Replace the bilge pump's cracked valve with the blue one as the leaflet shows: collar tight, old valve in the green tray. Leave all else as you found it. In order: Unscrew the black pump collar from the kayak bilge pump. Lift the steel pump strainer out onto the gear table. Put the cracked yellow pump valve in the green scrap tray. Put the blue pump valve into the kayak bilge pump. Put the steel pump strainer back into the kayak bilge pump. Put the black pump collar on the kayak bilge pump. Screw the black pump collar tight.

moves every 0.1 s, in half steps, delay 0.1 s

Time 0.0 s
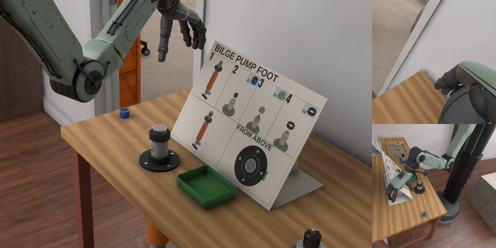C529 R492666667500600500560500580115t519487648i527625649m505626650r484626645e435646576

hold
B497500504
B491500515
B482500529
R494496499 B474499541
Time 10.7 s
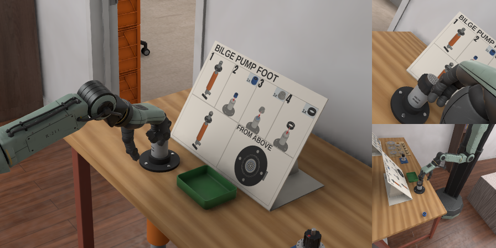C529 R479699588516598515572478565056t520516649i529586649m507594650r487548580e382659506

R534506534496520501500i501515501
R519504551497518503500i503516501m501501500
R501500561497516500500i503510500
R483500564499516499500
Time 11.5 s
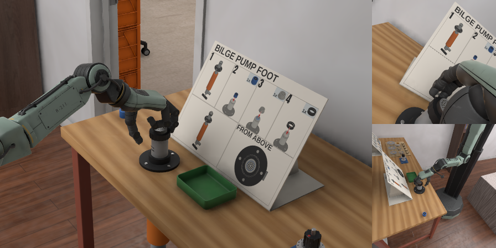C529 R475699609519598509587479544068t519516649i532601650m508604651r487548580e392660516

R450498504500518500500m500489498
R457498488500518500500m499488498
R469498471499518501500m498488498
R484500455499520501500
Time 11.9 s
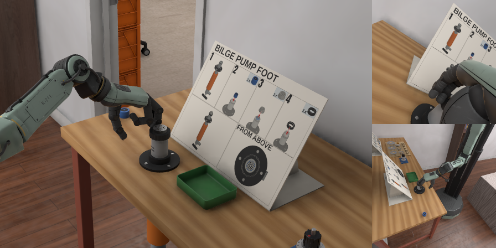C529 R466699609520598507592479533060t519516649i531597650m510592649r487548580e390660514

R502502439499522501500
R516504434499522501500m498504501
R528506445500522503500m498509502
R537506461500522503500m498507502
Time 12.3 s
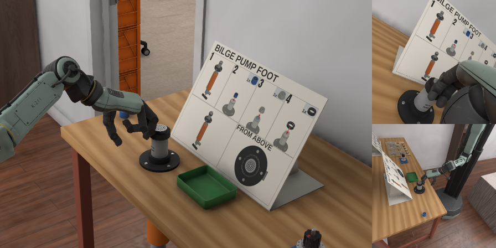C529 R468698596521598505596478518054t520516649i530586649m508592649r487548580e387660508

R545508481497520503500i500512501m500505501
R548508503497520503500i501515502
R545506524499520501500i502517501
R539502543498518504500i503513500
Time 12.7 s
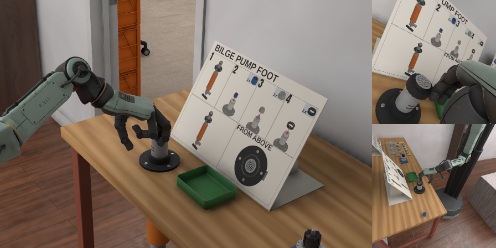C529 R476698595521598502598479504062t520516649i529598650m508596650r487548580e391660515

R527498559497516508500
R515494570499516511500i502500500
R503492572501518513500i501497500
R505492563501518513500i500494500
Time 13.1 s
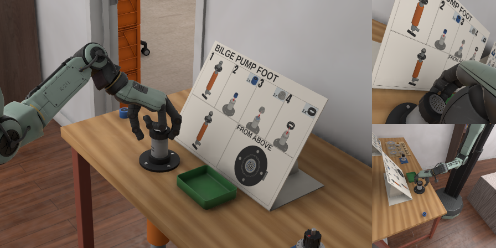C529 R480698608514599499599486491068t520516649i532603650m507603651r487548580e400657532

R521494538501518513500i499494500m501492499
R527492503502516514500t500502500i499498500m500500499
R515488463504512513500t500504500i499497500m500505500
R501488445504508510500i500495500
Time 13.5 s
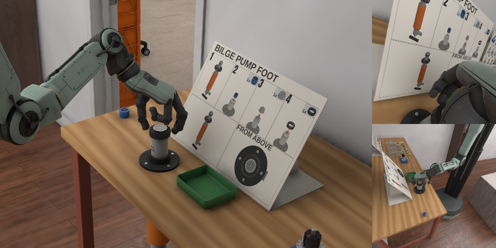C529 R483696608503600500598497479062t520518649i531597650m508602650r487548580e406654539

R498492464t500504500
R498498491499502501500t500504500i500495500m500501500
Ri500495500
Rt500498500i500495500
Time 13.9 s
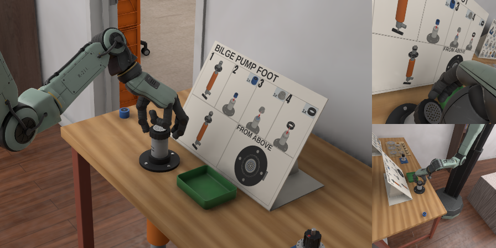C529 R482695605502600500597498477057t519521649i531592650m508603650r487548580e405655537

Ri500495500
Rt500506499i500498500m500497500r500500499
R500498497t501515498i499495499m500493499r500500497
Rt501522496i499492498m500490498r500500496
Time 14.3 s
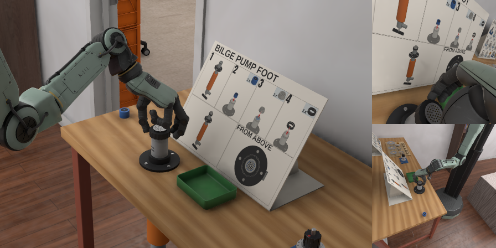C529 R482695605501600500597498477053t520522649i531589650m508598649r487548578e405655537

R501500499t501519497r500500496
Rt501520496i499488498m500494499r500500497
Ri499487498m500496500r500500497
Ri498486498r500501497
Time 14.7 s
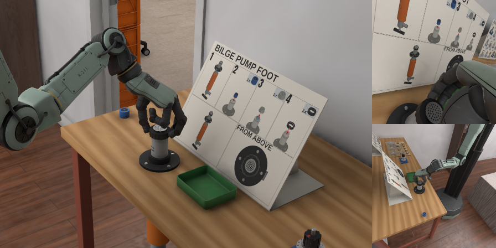C529 R482696605501600500597499477048t520523649i531589650m508592648r487548573e405655537

R503498497500494500500t501520496i498487498r500501497
R501498499500488500500r500501497
R500498497500466500500
R502500496500442500500t502520496r500501497
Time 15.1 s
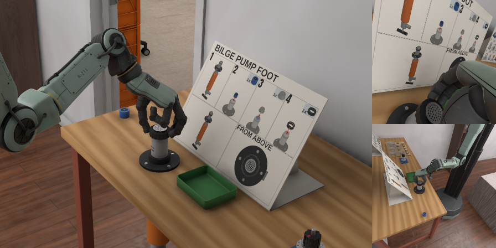C529 R482695605501600499600499496048t519523649i531589650m508592648r487550570e404656534

R502498496501432499500
R502498496501434499500
R503500497500438500500r500502499
R503500497500438500500
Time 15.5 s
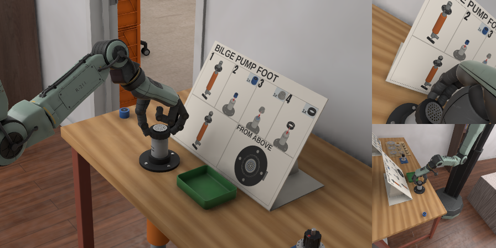C529 R482695605501600500590499544048t520523649i531590650m508592649r487552567e401658526

R503498497503438500500
R504498496503438500500
R504500496500438500500
R503500497500438500500
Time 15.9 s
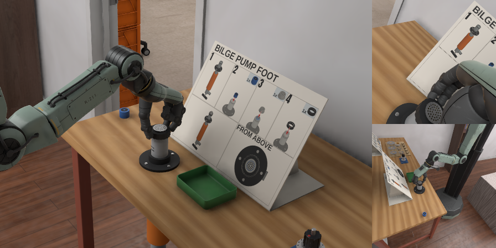C529 R482695605501600501565499576048t520524649i531590650m508592649r487552567e402658523

R503498497501438501500
R503500497501438501500
R504500499500434500500
R503498497500428500500
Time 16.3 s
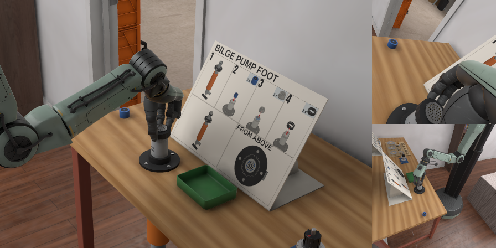C529 R482695605501600501522498598048t520524648i531590650m508592649r487552567e411656526

R503500497500424500500
R504500499500420503500
R504498499500424503500
R503494497500448500500
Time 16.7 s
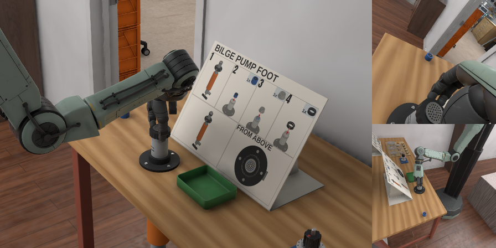C529 R483695604500600502465498593048t519524648i531590650m508593649r487552567e425651533

R501490499500472500500
hold
hold
hold
